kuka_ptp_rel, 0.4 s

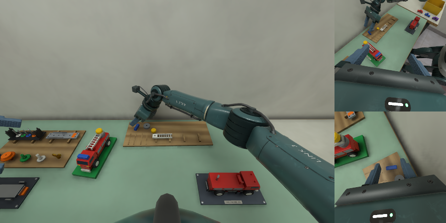R joints 74 -3 -82 47 -88 51 -34, 587 149 68, 16 60 -78, 97 -24 1, 55. L joints -29 56 65 127 -57 91 -43, 290 335 278, 38 -73 -57, -90 -42 -6, 110. Torso joints 311. Base. Head 0 40. Camera 115 0 509, 77 0 -64, 0 -100 0

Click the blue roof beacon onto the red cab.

R: PTP_REL {A1 -0.07, A2 -1.09, A3 0.43, A4 -1.98, A5 0.74, A6 0.69, A7 -2.10}
L: PTP_REL {A1 0.00, A2 0.00, A3 -0.04, A4 -0.08, A5 -0.01, A6 0.01, A7 -0.07}
